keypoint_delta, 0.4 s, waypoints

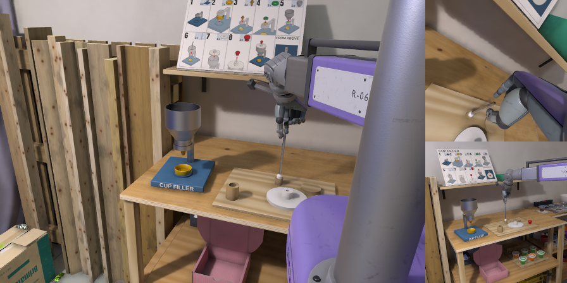R 225 312 913, 0 100 0, 57 0 82, 12, tips 15 26 122, 15 69 123, 6 37 87, -9 31 78, -18 32 70. Camera 1300, 1 36 93, 100 -3 0

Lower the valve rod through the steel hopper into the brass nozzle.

R501521497t500502500i500500500m500500500r500500500l500500501
